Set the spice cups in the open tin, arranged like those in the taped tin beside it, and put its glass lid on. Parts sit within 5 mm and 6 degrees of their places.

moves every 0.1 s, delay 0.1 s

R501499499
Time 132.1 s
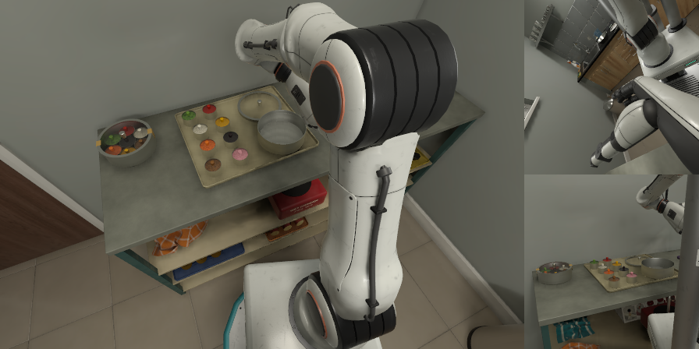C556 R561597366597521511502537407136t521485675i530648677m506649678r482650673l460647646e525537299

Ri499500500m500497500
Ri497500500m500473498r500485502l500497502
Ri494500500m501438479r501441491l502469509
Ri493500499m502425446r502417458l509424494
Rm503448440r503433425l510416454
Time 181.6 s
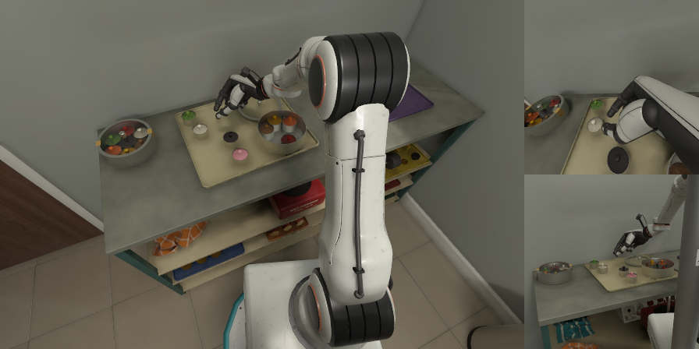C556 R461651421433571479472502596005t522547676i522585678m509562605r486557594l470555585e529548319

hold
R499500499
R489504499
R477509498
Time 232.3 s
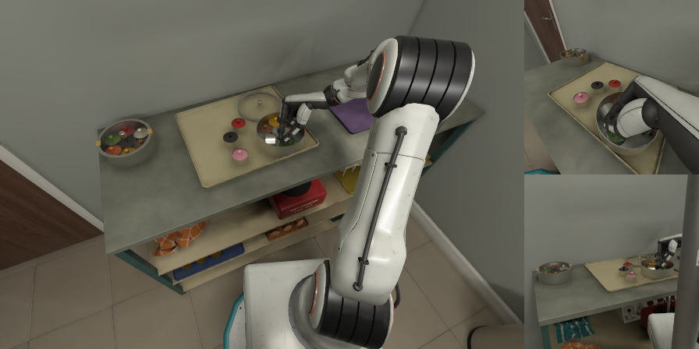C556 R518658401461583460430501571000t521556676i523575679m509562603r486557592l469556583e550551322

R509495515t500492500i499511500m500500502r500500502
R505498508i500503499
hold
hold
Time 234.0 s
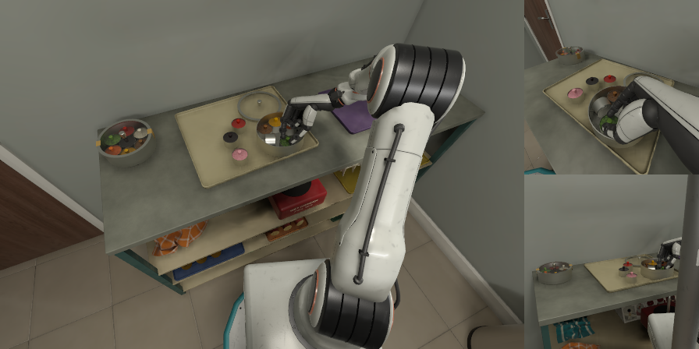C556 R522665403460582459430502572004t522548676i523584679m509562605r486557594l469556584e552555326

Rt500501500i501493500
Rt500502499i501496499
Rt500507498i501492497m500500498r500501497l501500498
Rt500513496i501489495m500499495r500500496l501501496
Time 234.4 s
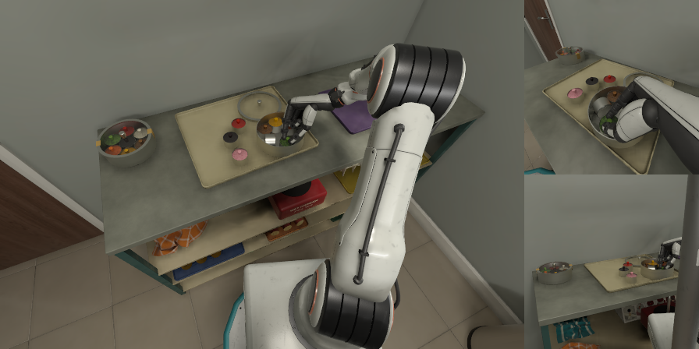C556 R522665403460582459430502572001t522549677i523579679m509562605r486557594l469556584e552555326

Rt501513496i502488495r500500496
Ri502488496m500500495r500500496l501501496
Rt500510498i502490497m500500495r499500496l501501497
Rt500506499i501493498r499500496l500501497
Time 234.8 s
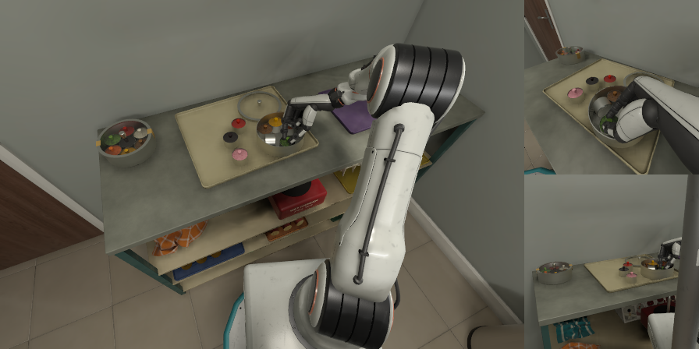C556 R522665403460582459430502571000t522550676i523579678m509561600r486557589l470557580e552555326

Rt500507498i501492497m500500496r500501496l500501497
Rt500509498i501490497m500500496r500501496l500501497
Rt500511497i502489496m500500496r500501496l500501497
R502497501500501500500t500509497i502490497m500500496r500501497l500501497
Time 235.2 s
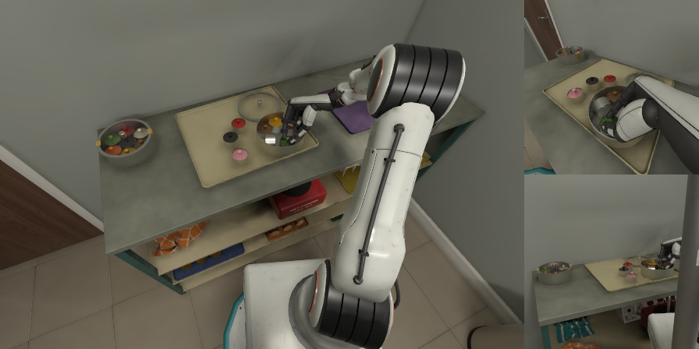C556 R522665403460582459430502571000t522550677i523579678m509562594r486558583l469558575e552555326

R504495502500503500500t500511497i502489496m500501497r500501497
R508495505500508500500t501507498i501493498m500501497r499502498
R510497507500513500500t500505498i500494498m500501499r499502499
R511498507501515500500t501506498m500501500r499502501l501499501
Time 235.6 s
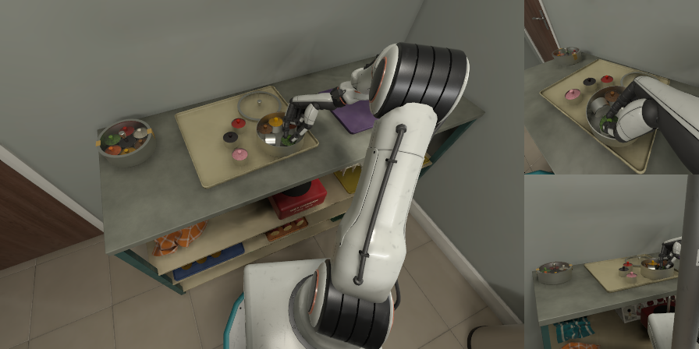C556 R525664405457582462436502577000t522550676i523579678m509563590r486559580l469559573e553554324

R511498506501516500500t501507498i501492497r500501500
R510498506501516500500t501509498i501491497
R510499506500515500500t501510498i501490497m500500499l500501499
R509499505500513500500t502511497i502489497r500501499
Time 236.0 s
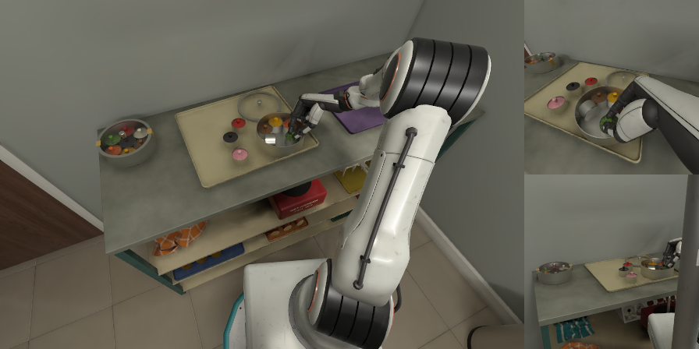C556 R529663409449582474457502590000t522550676i523579678m509564590r486560581l469559573e554550319

R508499505501509500500t501512497i502487496
R504499502501504499500t501512496
hold
hold
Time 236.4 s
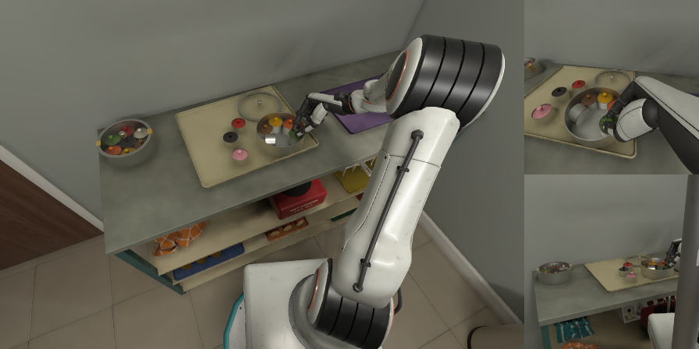C556 R531663411446582480467502594000t522551676i523579679m509564589r486561580l469560573e554549317

hold
R500500499
R500501499
R500502499
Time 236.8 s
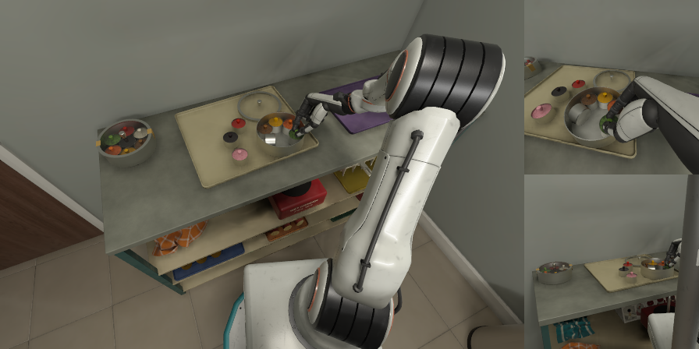C556 R531664411447582480467502594000t522551676i523579679m509564589r486561580l469560573e554549317

R500502499
hold
hold
hold
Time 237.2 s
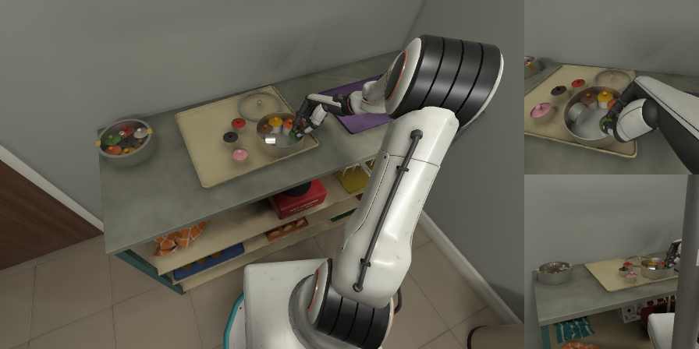C556 R531665411447582480467502594001t522549677i523580679m509564589r486561580l469560573e554549318

Rt501506499i501494498
Rt500499500i500499500
Ri500501500
Rt500499500i500501500
Rt500498500i500502500
Rt500497500i500503500
Rt500496499i499504499
Ri499503500
Rt500499500i499503500m500499502r500499502l500499502
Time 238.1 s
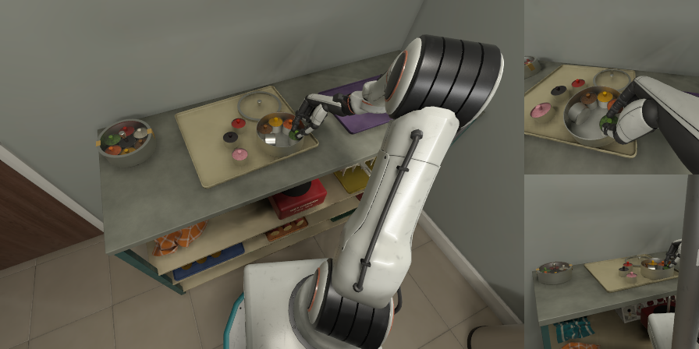C556 R531665411447582480467502594007t522546676i522584678m509564589r486561580l469560573e554549318

Rt500501501m500500503r500498503
R500493499i500502500m500500503r500498503l500499502
R499482499m500500503r500499502l501499502
R493475497501497498500t500499500i500502500m500500503r500500505l501498505
